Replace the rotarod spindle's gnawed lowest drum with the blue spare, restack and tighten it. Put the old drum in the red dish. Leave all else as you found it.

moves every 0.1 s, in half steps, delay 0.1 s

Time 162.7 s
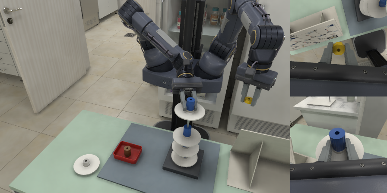C534 R539632419502538407400500498029e484569512 L587621413500600500428500569025e594555491

hold
hold
R499526503
R499554503
R499564503
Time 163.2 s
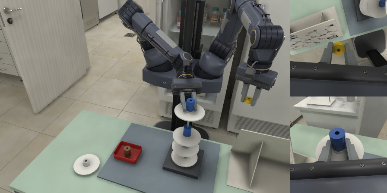C534 R539635419502538407400500498029e484570511 L587621413500600500428500569025e594555491

R499554503
R500540504
R499522503
R501514502
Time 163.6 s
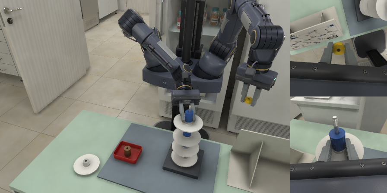C534 R539647419502538407400500498029e484578505 L587621413500600500428500569025e594555491

R499508503
hold
R499502503500500500514
hold
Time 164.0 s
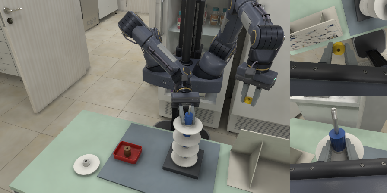C534 R539649419502538407400500498029e484580504 L587621413500600500428500569025e594555491

hold
hold
hold
hold
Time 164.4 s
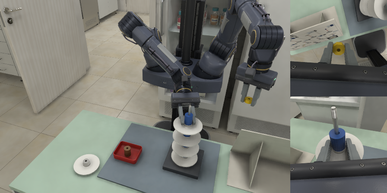C534 R539650419502538407400500498040e484580504 L587621413500600500428500569025e594555491

hold
hold
R499494515
R498488529
R499484541
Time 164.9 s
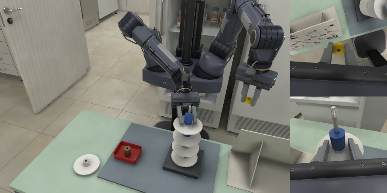C534 R539649420502538407400500498043e484579504 L587621413500600500428500569025e594555491

R495484549
R474488555499504498500
R447496557499508498500
R422512543500510500500
